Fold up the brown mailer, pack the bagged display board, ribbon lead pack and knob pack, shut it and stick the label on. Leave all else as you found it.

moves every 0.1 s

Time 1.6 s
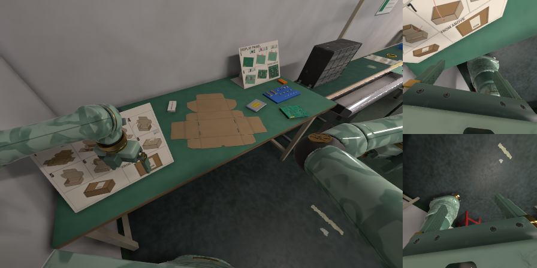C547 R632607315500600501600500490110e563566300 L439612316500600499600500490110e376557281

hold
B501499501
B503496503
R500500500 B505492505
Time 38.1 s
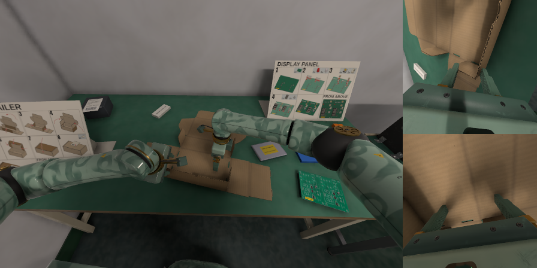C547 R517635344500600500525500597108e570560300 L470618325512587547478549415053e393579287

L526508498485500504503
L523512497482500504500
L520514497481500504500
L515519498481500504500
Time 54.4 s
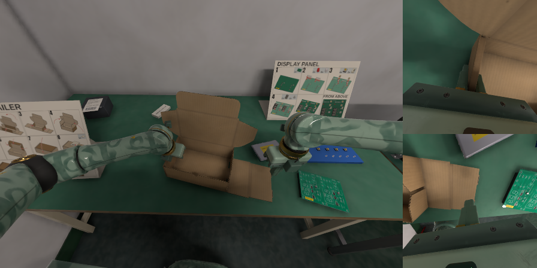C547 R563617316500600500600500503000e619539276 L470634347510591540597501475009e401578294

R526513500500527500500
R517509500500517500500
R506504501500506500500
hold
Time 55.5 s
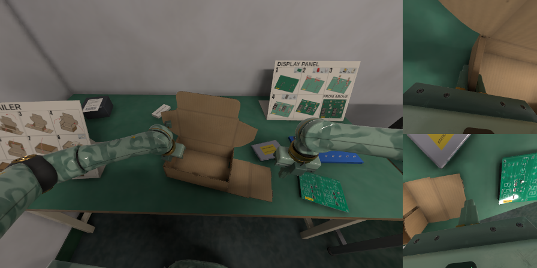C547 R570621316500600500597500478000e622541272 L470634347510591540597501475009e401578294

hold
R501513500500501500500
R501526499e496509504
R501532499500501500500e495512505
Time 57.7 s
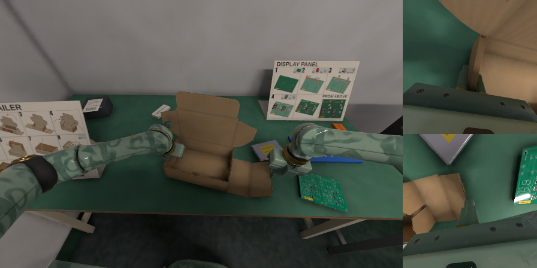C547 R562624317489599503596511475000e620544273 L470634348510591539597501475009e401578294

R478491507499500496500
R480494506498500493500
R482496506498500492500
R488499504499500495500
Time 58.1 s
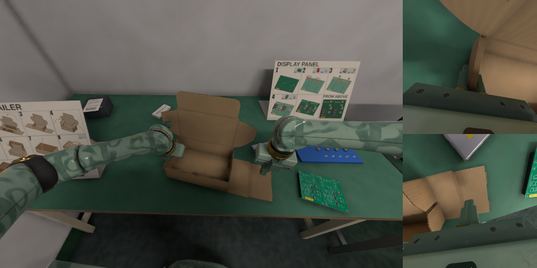C547 R554622319498600501597502475000e612541283 L470634347510591539597501475009e401578294

R496500502
R500500501
hold
hold
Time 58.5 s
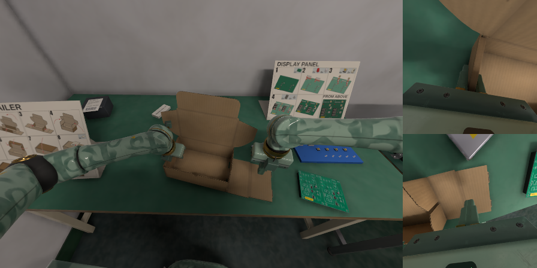C547 R553621320499600501597501475000e611541284 L470634347510591539597501475009e401578294

hold
R518506496
R536511492499500499500
R541515490
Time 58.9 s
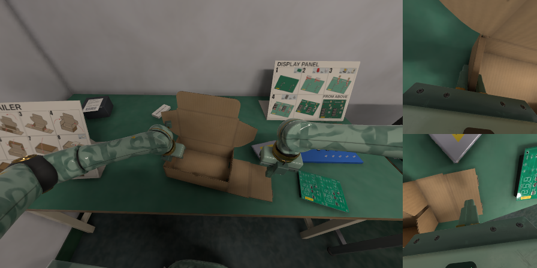C547 R560623318500600500597500475000e615542280 L471634347510591539597501475009e401578294

R535518492
R523524495
R512528498
R505524500
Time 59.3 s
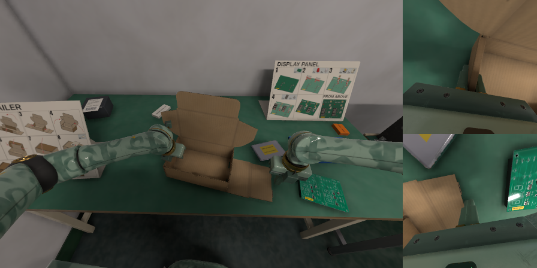C547 R571634315500600500597500475000e620547273 L470634347510591539597501475009e401578294

R502517500
R500509500
hold
R500506500500500500500
hold
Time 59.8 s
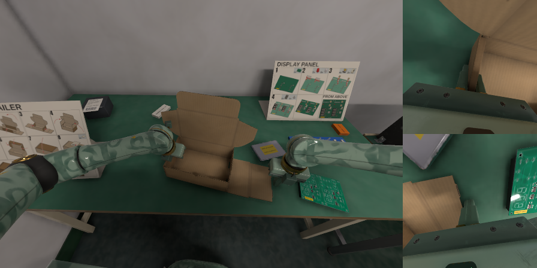C547 R571636315500600500597500475000e620548274 L471634347510591539597501475009e401578294

hold
R496504502
R491502503
R488502503
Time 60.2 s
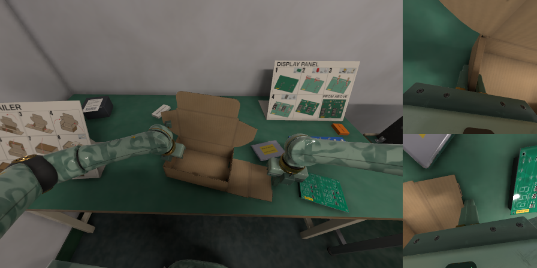C547 R569636316501600500597499475000e619548275 L470634347510591539597501475009e401578294

R489501504
R493501503
R493501503
hold
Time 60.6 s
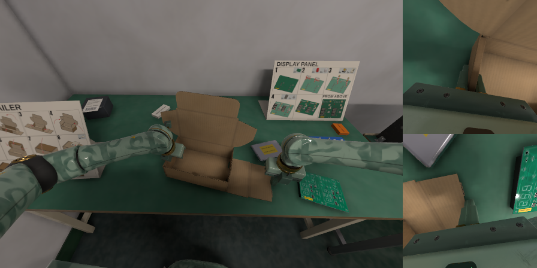C547 R568636316502600500597498475000e617549276 L470634348510591539597501475009e401578294

hold
R492493503502500507500
R490484504504500513500
R486478505504500516500e514493483
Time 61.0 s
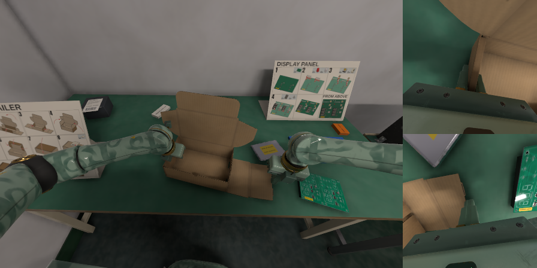C547 R567632316492600503596509475000e620548273 L470634347510591539597501475009e400578294

R484478505504499515500
R480480506503499510500
R477483507
R475488507499500498500
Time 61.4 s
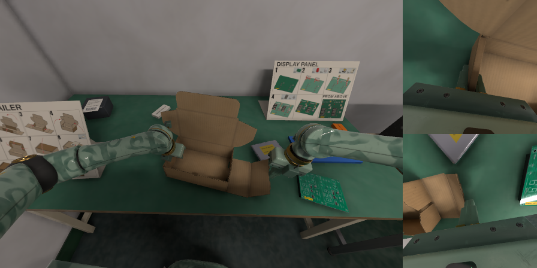C547 R561624318482598506595519476000e623545270 L470634348510591539597501475009e401578294

R476494507497500492500
R480495506496500488500
R483496505496499487500
R489498504498499491500
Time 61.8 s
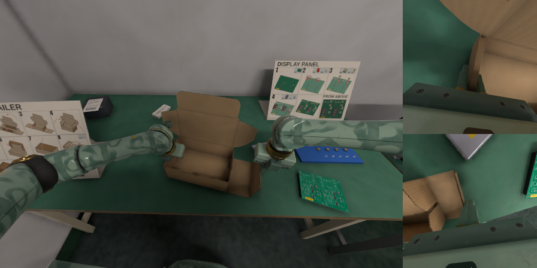C547 R553622320498600501597502476000e613541282 L471634347510591539597501475009e401578294

R495499502499500496500
hold
hold
hold
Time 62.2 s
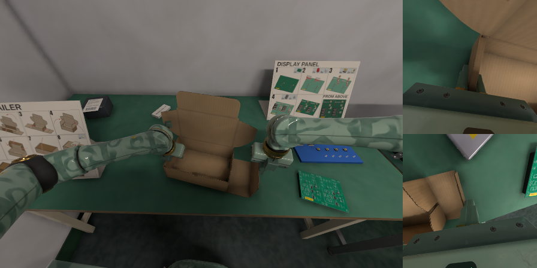C547 R553621320500600500597500475000e610540285 L470634347510591539597501475009e401578294

R492500502
R486498504
R484490505
R487483504500500501513
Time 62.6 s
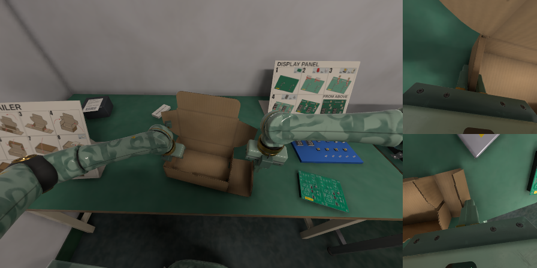C547 R548618321500600500597500475000e607539287 L470634347510591539597501475009e401578294

R487479504501500503500
R485480505501500505540
R483483506502500510500
R483489506504500514540
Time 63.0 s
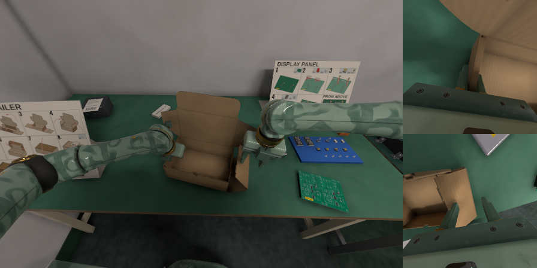C547 R541610322489599503596511475067e607536287 L471634347510591539597501475009e401578294

R482498506505500517531
R480505506504500517507
R481511506503500514500
R484514506503500510495
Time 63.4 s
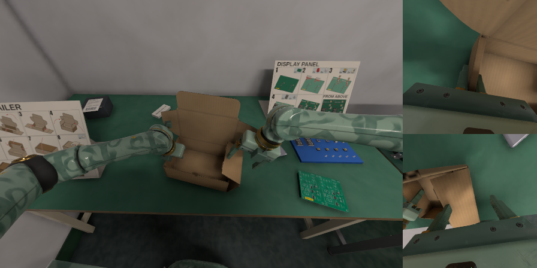C547 R533613324468594508591533476089e611543284 L470634347510591539597501475009e401578294

R485515505502500507500
R484514504501500505484
R484511504
R484509505500499500486
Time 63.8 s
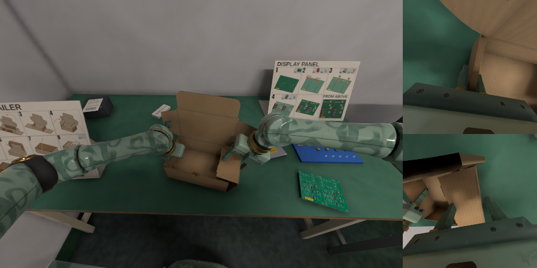C547 R527618326463592510589538477055e608548285 L470634347510591539597501475009e401578294

R485507505500500496500
R488507505501500492495
R493509505502500488500
R499513506504501484495
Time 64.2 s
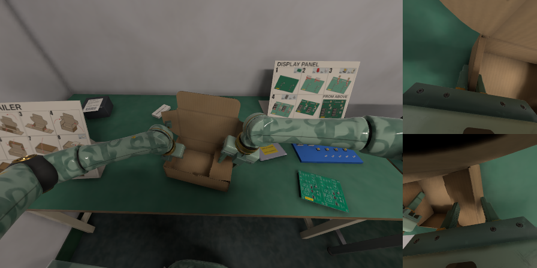C547 R523621328476596512594526478045e600548291 L470634347510591539597501475009e401578294

R502515507507502483500
R504517509510502484493
R505517509511502485500e476498512
R504518510512502486493e476501510
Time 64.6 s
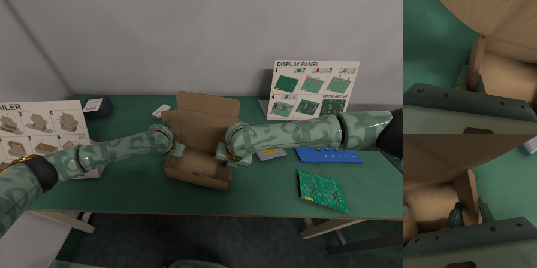C547 R525627331500596526597507477032e590545297 L470634347510591539597501475009e401578294

R506516510512502489494e481504507
R505514510511501492488e488508504
R509511507507501496500e498508500
R510506503504500498476e505503498
